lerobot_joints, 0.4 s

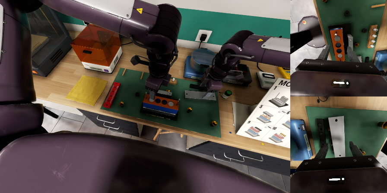R joints 107 33 -125 88 -65 15 47, 534 -205 836, 0 0 -100, -99 -13 0, 70. L joints 121 20 -112 113 -68 21 79, 404 38 937, 1 0 -100, 97 -23 1, 57. Torso joints 665. Base. Camera 122 14 1360, 49 13 -86, 24 -97 0
{"right_j1.pos": 107.2, "right_j2.pos": 32.8, "right_j3.pos": -125.0, "right_j4.pos": 88.5, "right_j5.pos": -64.9, "right_j6.pos": 15.0, "right_j7.pos": 47.0, "right_grip.pos": 64, "left_j1.pos": 120.6, "left_j2.pos": 19.8, "left_j3.pos": -111.9, "left_j4.pos": 113.4, "left_j5.pos": -68.5, "left_j6.pos": 21.4, "left_j7.pos": 79.3, "left_grip.pos": 52, "t1.pos": 664.8, "forward.pos": 0.0, "left.pos": 0.0, "turn_left.pos": 0.0}

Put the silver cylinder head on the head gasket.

{"right_j1.pos": 106.7, "right_j2.pos": 32.8, "right_j3.pos": -125.1, "right_j4.pos": 88.5, "right_j5.pos": -64.3, "right_j6.pos": 14.5, "right_j7.pos": 47.1, "right_grip.pos": 64, "left_j1.pos": 129.3, "left_j2.pos": 34.0, "left_j3.pos": -122.2, "left_j4.pos": 119.8, "left_j5.pos": -66.7, "left_j6.pos": 23.1, "left_j7.pos": 33.6, "left_grip.pos": 52, "t1.pos": 663.6, "forward.pos": 0.0, "left.pos": 0.2, "turn_left.pos": 0.0}
